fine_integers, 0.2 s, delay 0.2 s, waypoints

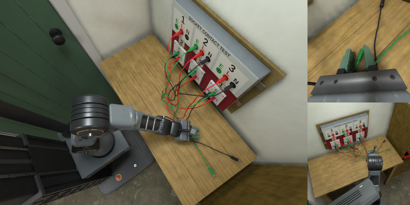R 490 -252 782, 66 -56 -50, -65 -76 0, 27. Base. Camera 294 -270 1541, 15 33 -93, 82 -56 -7
48995,-25196,78245,23134,-8464,13273,2729,0,0,0

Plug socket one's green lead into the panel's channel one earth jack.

49198,-25422,77942,23150,-8376,13290,0,4,0,-3
